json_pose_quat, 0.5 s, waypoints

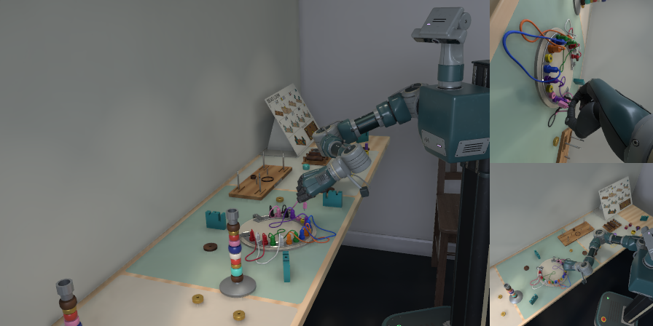R 531 -21 71, 34 -64 -69, 89 46 1, 0, tips 18 40 106, 19 49 108, 7 45 63, -10 43 56, -22 42 51. Base. Camera 937 1401 699, -15 -94 -32, -98 18 -6
{"arm": {"position": [0.531, -0.021, 0.071], "rotation": [0.338, 0.481, 0.784, -0.200], "gripper": 0.000, "thumb": [0.018, 0.040, 0.106], "index": [0.019, 0.049, 0.108], "middle": [0.007, 0.045, 0.063], "ring": [-0.010, 0.043, 0.056], "little": [-0.022, 0.042, 0.051]}, "base": [0.000, 0.000, 0.000]}

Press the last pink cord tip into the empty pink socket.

{"arm": {"position": [0.553, -0.009, 0.064], "rotation": [0.345, 0.484, 0.776, -0.210], "thumb": [0.020, 0.053, 0.098], "index": [0.022, 0.038, 0.099], "middle": [0.006, 0.046, 0.062], "ring": [-0.011, 0.044, 0.055], "little": [-0.022, 0.042, 0.050]}}
